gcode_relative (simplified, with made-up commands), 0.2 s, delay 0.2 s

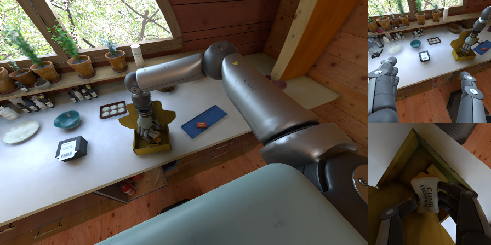R 541 2 91, -4 6 -100, -57 82 7, 33, tips 0 -27 145, 23 24 146, 0 24 146, -23 24 146. L 241 472 427, 82 -24 -52, -33 -94 -9, 126, tips 0 76 145, 23 -74 147, 0 -74 147, -23 -74 147. Base. Head -21 51. Camera 123 -25 657, 58 -23 -78, -36 -93 0

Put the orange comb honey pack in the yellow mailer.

T1 G91 G1 X0.4 Y-0.4 Z-15.6 A0.0 B0.0 C0.0 S18.1
